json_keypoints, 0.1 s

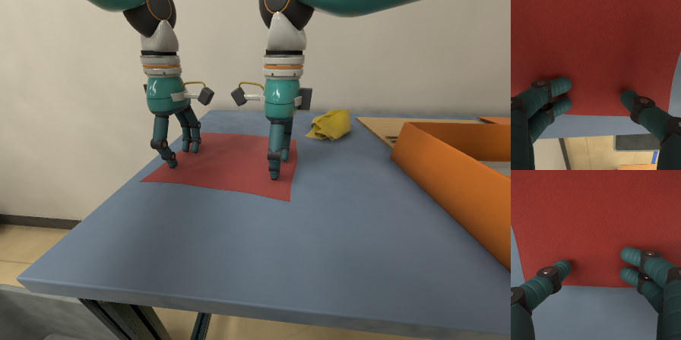R 514 -42 20, 0 -1 -100, 98 -22 0, 51, tips 0 -35 146, 12 33 147, -12 33 147. L 555 155 18, 0 1 -100, -98 22 0, 50, tips 0 34 145, 12 -33 147, -12 -33 147. Base. Head 0 32. Camera 198 0 199, 85 0 -53, 0 -100 0
{"right": {"points": [514.6, -41.7, 139.6, 479.6, -34.7, 19.6, 548.7, -50.0, 19.5], "thumb": [0.0, -34.5, 145.7], "index": [11.5, 33.4, 147.0], "middle": [-11.5, 33.2, 146.9]}, "left": {"points": [555.2, 154.4, 138.3, 521.0, 162.8, 18.3, 589.6, 147.6, 18.3], "thumb": [0.0, 34.3, 145.4], "index": [11.5, -33.0, 146.6], "middle": [-11.5, -33.1, 146.5]}, "base": [0.0, 0.0, 0.000], "head": [-0.001, 0.560]}

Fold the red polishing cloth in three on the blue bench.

{"right": {"points": [514.6, -41.7, 135.6, 479.6, -34.8, 15.6, 548.7, -50.0, 15.5], "thumb": [0.0, -34.9, 145.7], "index": [11.5, 33.1, 147.2], "middle": [-11.5, 33.3, 146.8]}, "left": {"points": [555.2, 154.4, 134.3, 520.8, 162.9, 14.3, 589.8, 147.5, 14.3], "thumb": [0.0, 34.9, 145.5], "index": [11.5, -33.1, 146.5], "middle": [-11.5, -33.2, 146.4]}, "head": [0.001, 0.560]}
